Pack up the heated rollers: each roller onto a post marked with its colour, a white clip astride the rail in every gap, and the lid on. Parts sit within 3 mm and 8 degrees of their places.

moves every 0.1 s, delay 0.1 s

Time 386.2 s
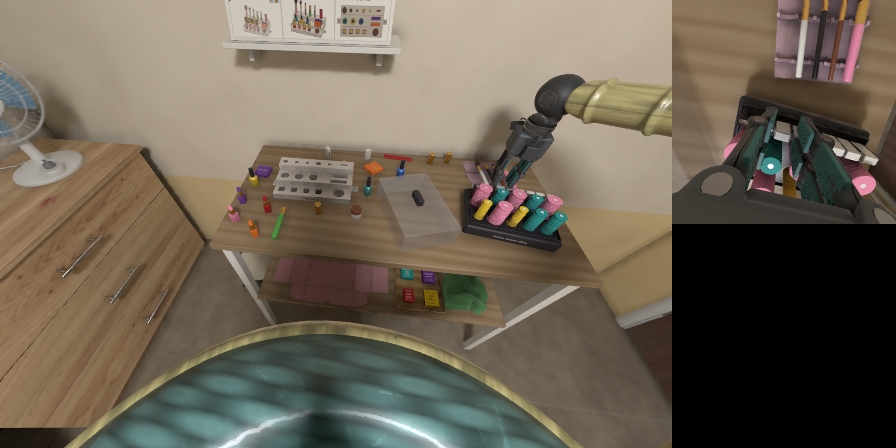C550 R624616393499600500595500470029e666535282

R462490522502494500500e484494525
R455497527502493500500e479494531
R454498527503492501500e478495532
R453498527504490501500e478497531
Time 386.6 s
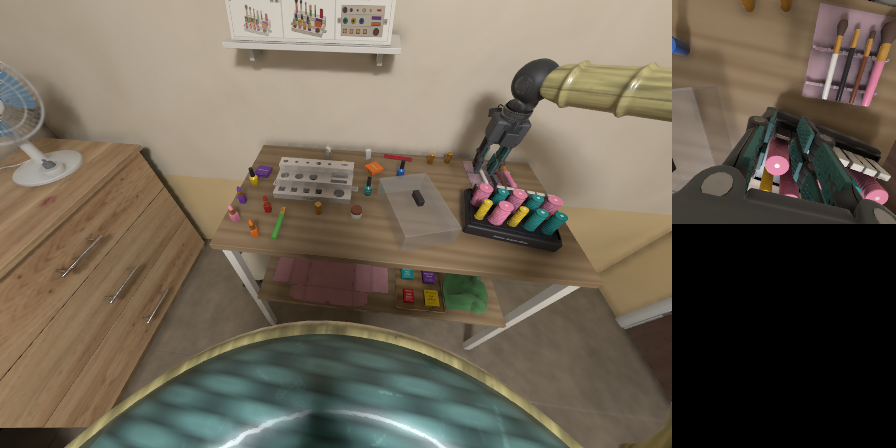C550 R609613402499600502598501479029e660531291

R453499527504489501500e477498530
R453500527505489501500e476499530
R454500527505489500500e476499528
R453499527505488500500e474500529
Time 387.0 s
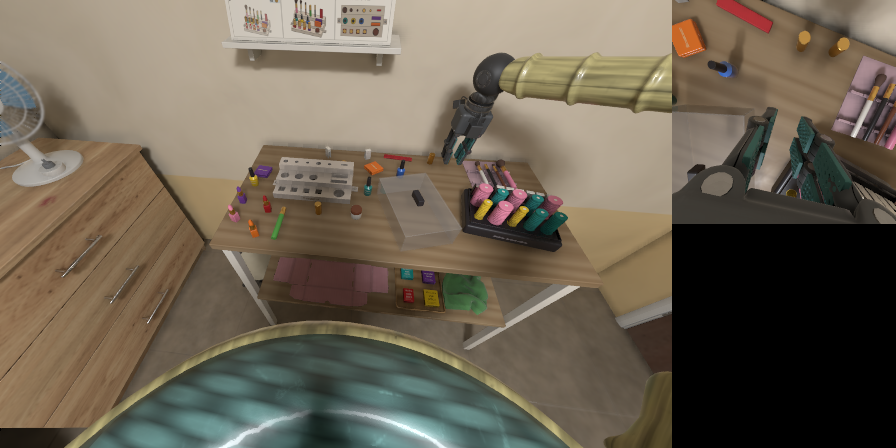C550 R589612414497600508600503495029e649530305

R454499527505488500500e474502528
R455500527505488500500e474502526
R455500527506488500500e473504526
R455500526506489500500e472504525
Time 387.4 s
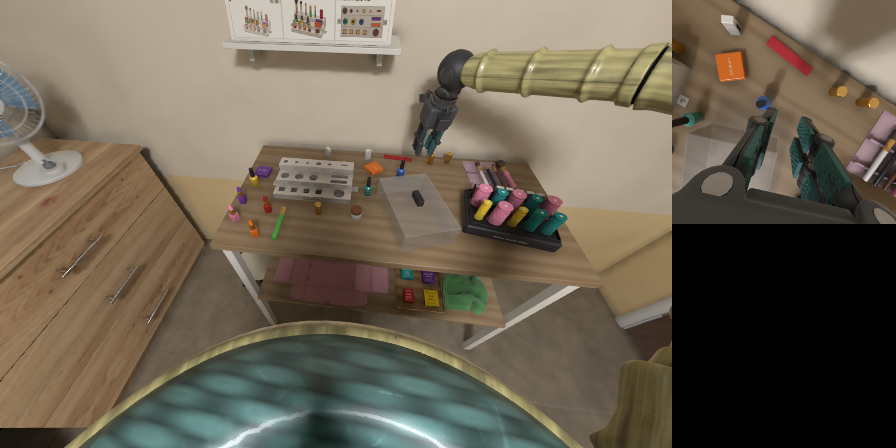C550 R569613426496599513599502514029e637531318

R457500526506490499500e471502523
R461501522510491498500e478499516
R465504520515492498500e484498510
R465508520515493498500e482499511
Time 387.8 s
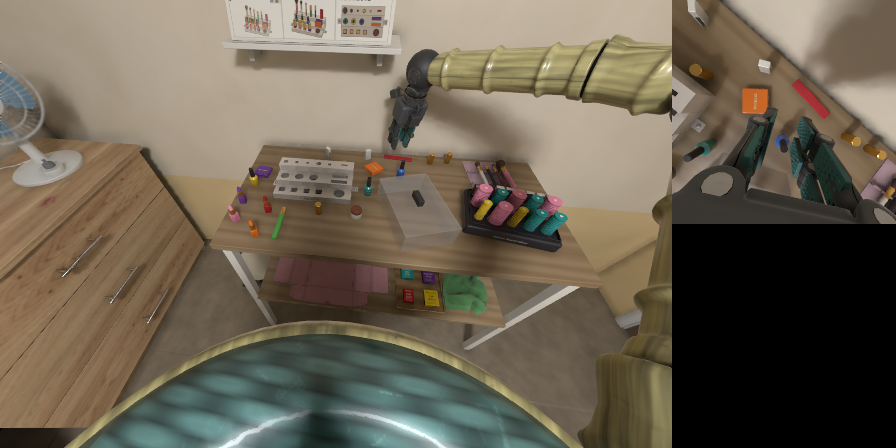C550 R551613437495597525596498528029e625532328

R464512522512494498500e478504515
R468518522505495499500
R477522520498496500500
R487522515492498501500
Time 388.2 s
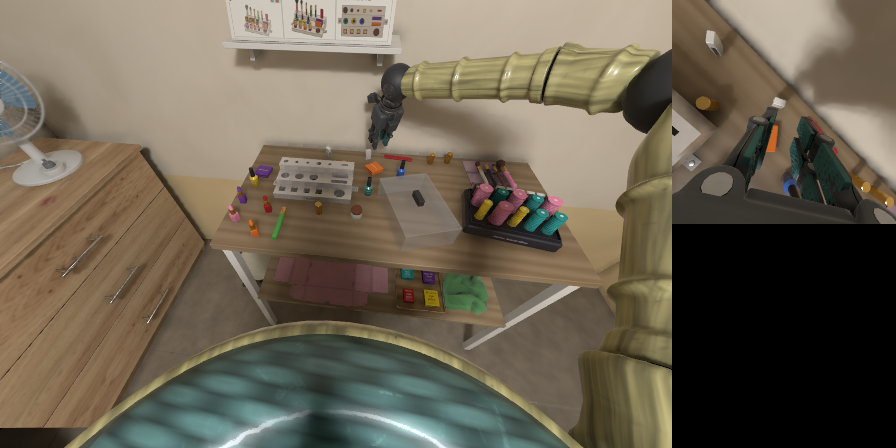C550 R537620446495594535593492536029e616533335

R494520511489500501500
R497513506492500501500
R498506502
hold
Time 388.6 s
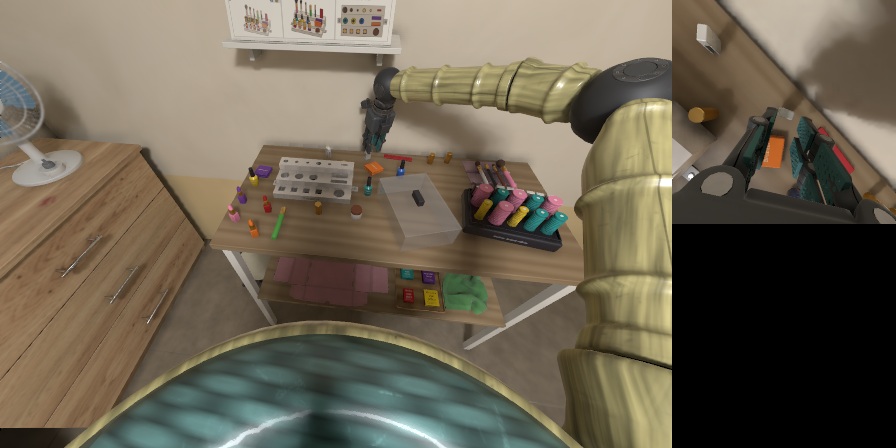C550 R534627450493597523593498537029e607542342

R499500499500500500500
R500500500
hold
hold
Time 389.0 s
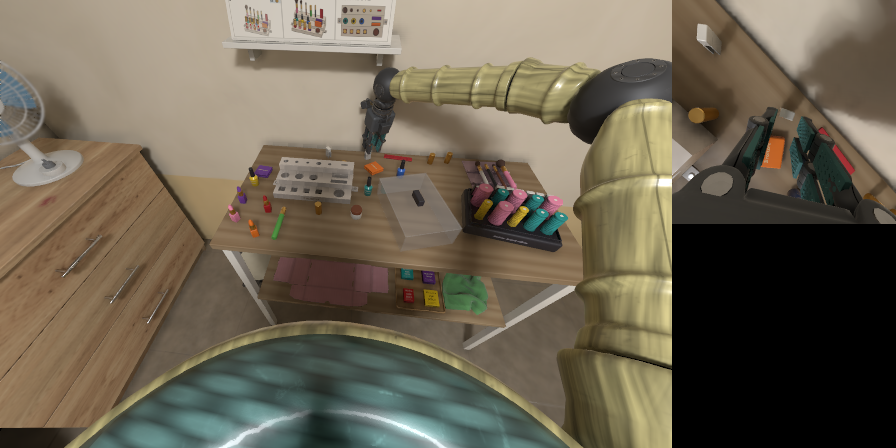C550 R534627450493597523593498537029e606542342

hold
hold
R499508501499503500508e499509503
R498515503497505501500e494512506
R498518504497504501500e492510506
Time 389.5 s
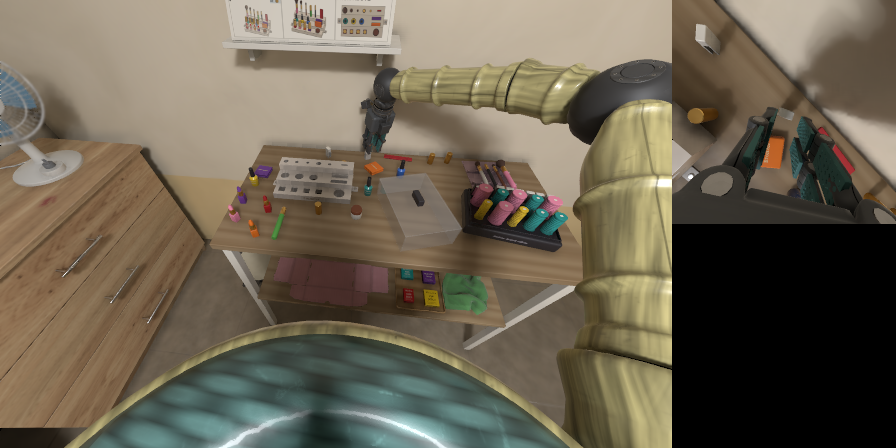C550 R534628450493597522593498536031e606543343

R498514503499503500500e494507504
R499508501e498506502
hold
hold
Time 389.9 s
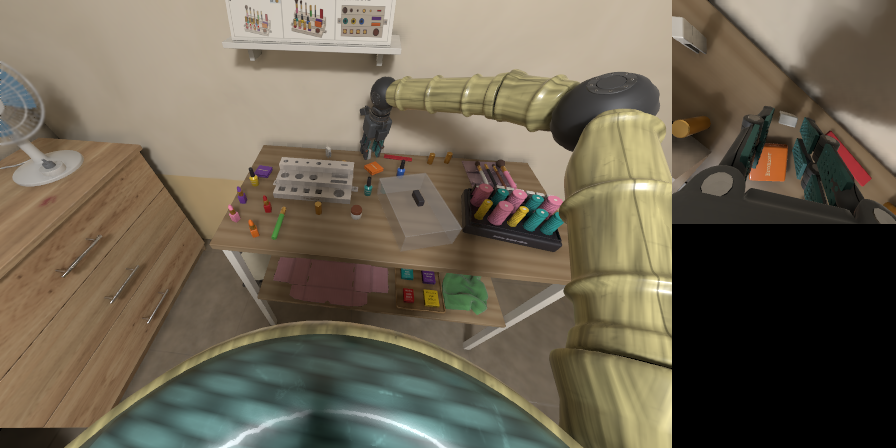C550 R533634452493598520595500532037e604547345

hold
R499499499500500500475
hold
hold
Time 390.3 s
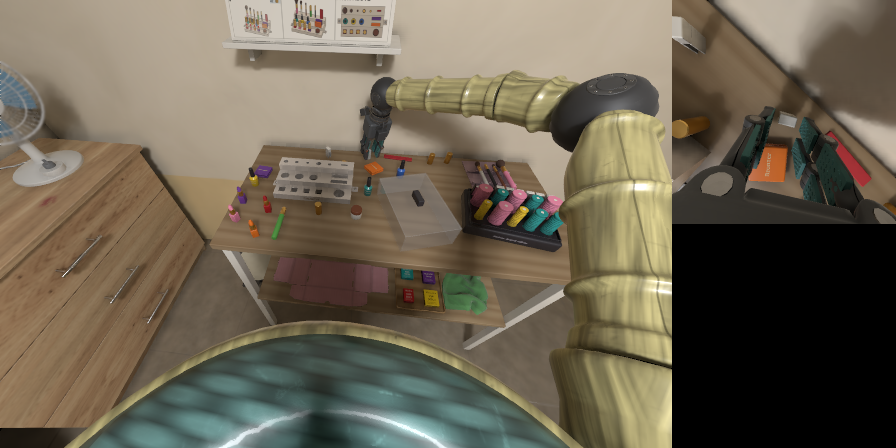C550 R533634451493598520595500531027e604547345

hold
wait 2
R500498500
R501490496503500499500
R501479492507499499500
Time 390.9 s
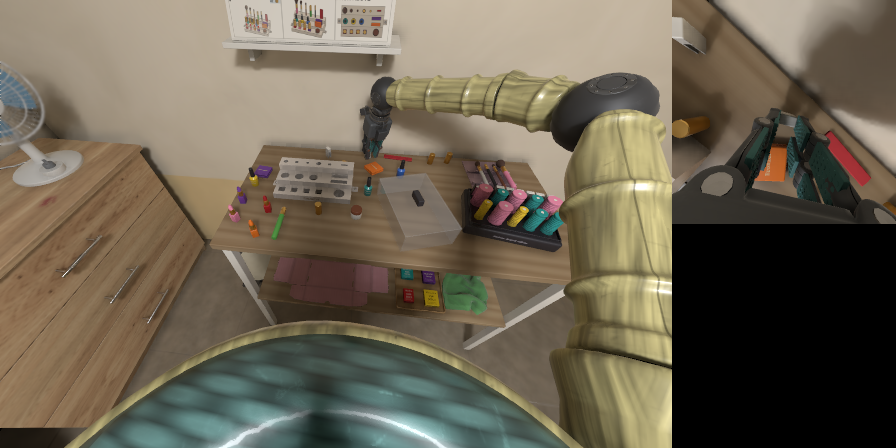C550 R533634451494598520595500531021e604547345

R502468487512495497500e519470483
R505463484514490494500e523466478
R513461481511484492500e524467476
R521462479504479489500e525474476
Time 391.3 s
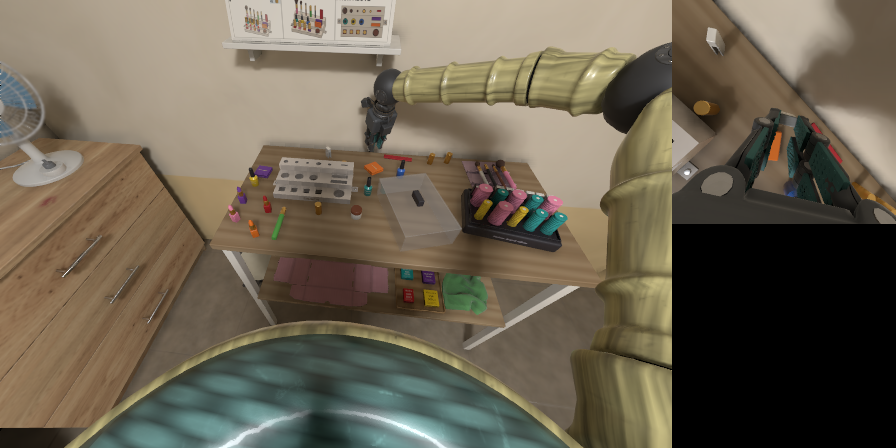C550 R535620445497593537591487540021e611535338

R529469478497476488500e525484478
R533477479492474488500e523492482
R534484483487473490500e518501489
R533490486483473492500e511507496
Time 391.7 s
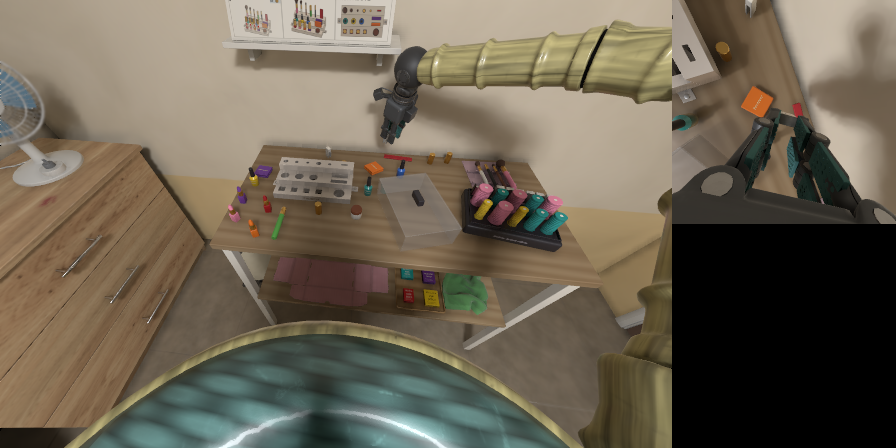C550 R548607436499595532566476571021e622527328

R531495490480474494500e504512503
R530498491479474496500e498514508
R530499491480473497500e497515508
R530501489482471499500e499515507
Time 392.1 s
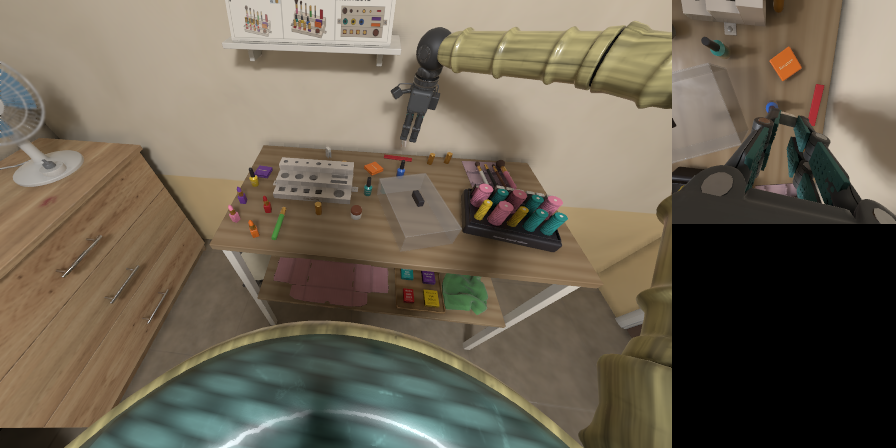C550 R561605431499600504531496595021e626531327

R531501487485469500500e504512502
R533502484488468501500e510511497
R533502482490467502500e514511494
R534501482490467504500
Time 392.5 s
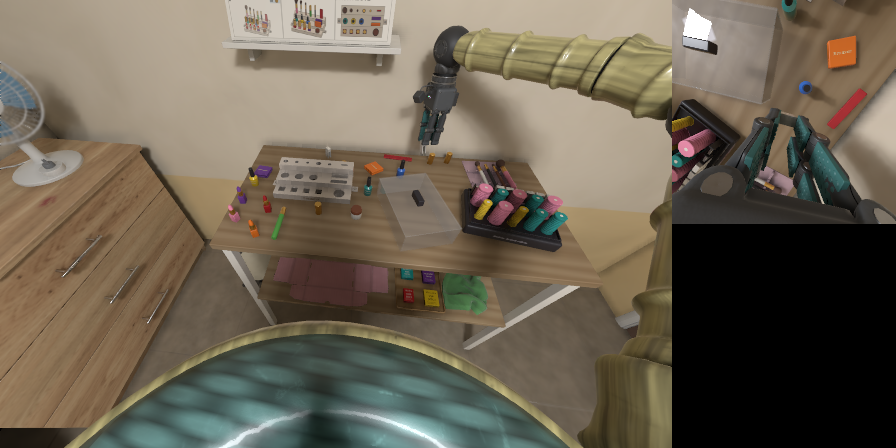C550 R576605425501599484485516598021e628536328

R533502482490467505500
R535502481489467506500e515510491
R537502479489468507500e517512490
R538503478490470507500e515502488
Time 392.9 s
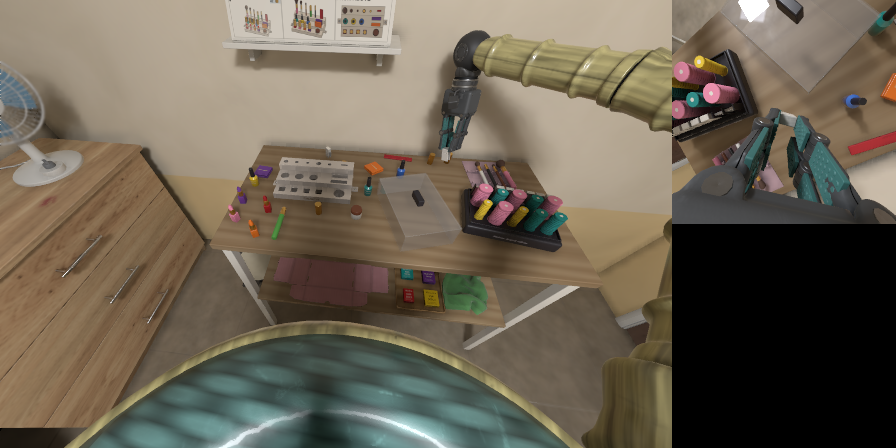C550 R591605417504596471439525575021e635540324

R538503477490472508500e510486486
R538502476491473508500e509483486
R536504475492478507500e510485484
R534507476493483506500e513492483
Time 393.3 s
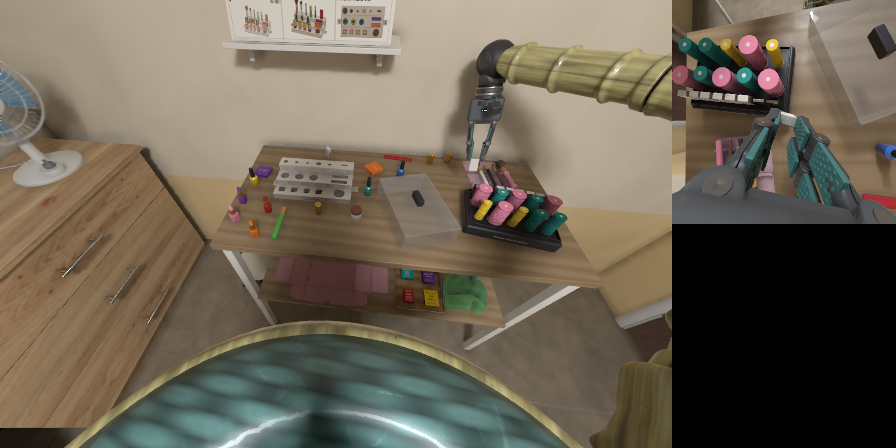C550 R607607407506592461411523540021e641537317

R526508480496490504500
R517510484498496501500
R508507491
R502504497
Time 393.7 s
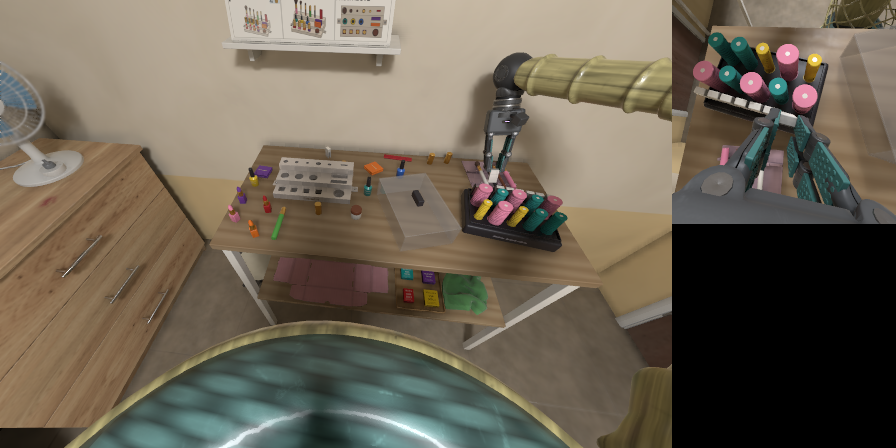C550 R617611399507590457406521527021e647535311

R499501499500500500500
R499500500
hold
hold
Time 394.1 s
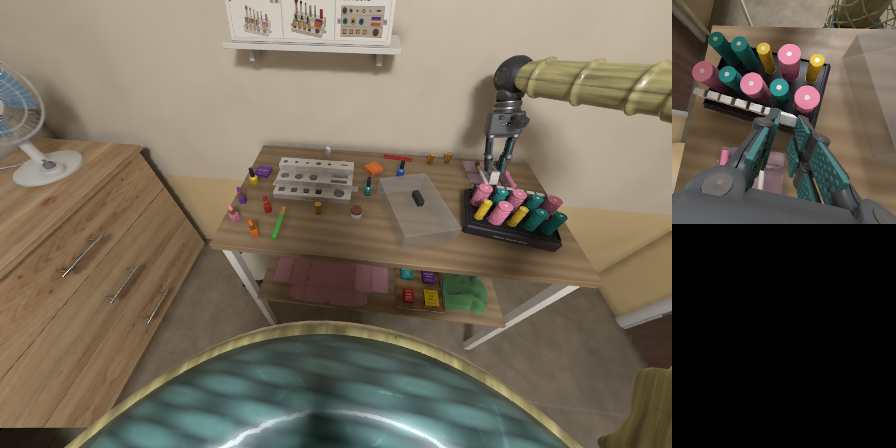C550 R618612398507590457406521527021e647536310

hold
R500502499
R500505499
R500506499499500500500
R499506500
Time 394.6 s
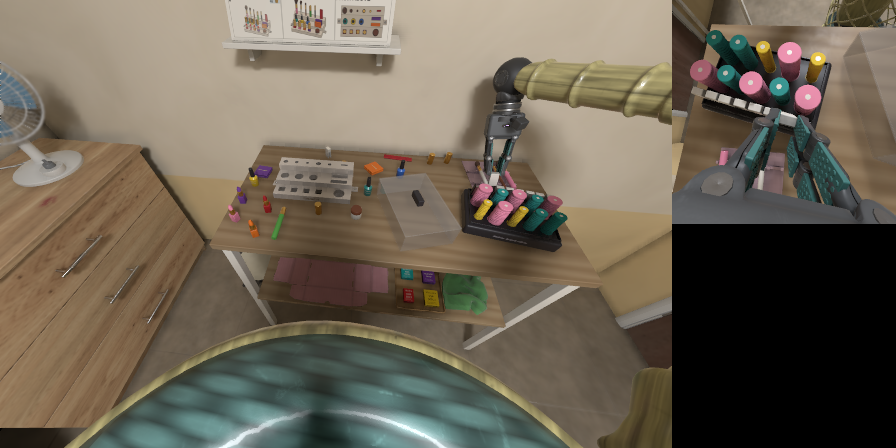C550 R618613398507590457406521527021e648536310

R498505500
R498505500
R499504500501500501500
R500504499501500502500
